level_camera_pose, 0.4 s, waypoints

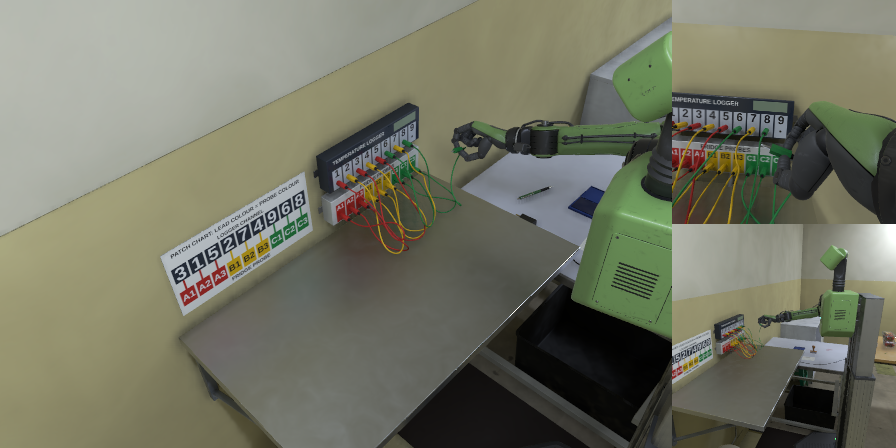R 245 842 1251, -73 68 7, -41 -52 75, 1, tips 18 35 106, 19 57 107, 7 45 63, -10 43 56. Base. Camera 1030, -5 65 76, 100 8 0
R561711563427568507459448575001t500500500i500500500m500500500r500500500 B500500500

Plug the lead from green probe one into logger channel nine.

R559707563425562524499462593000t503522486i505479485
